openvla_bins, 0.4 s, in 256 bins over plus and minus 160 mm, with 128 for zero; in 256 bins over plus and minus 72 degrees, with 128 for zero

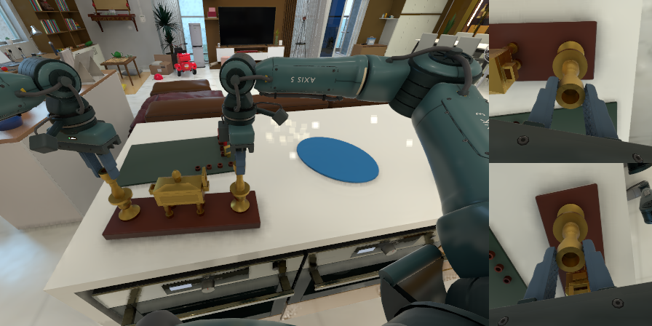R -12 4 475, -1 79 62, 12 61 -78, 29. L -324 22 453, 0 79 62, -99 -10 13, 29. Base. Head -22 38. Camera 486, 0 -79 -62

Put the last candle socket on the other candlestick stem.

128 128 128 128 128 128 90 128 128 128 128 128 128 103 128 128 128 128 128
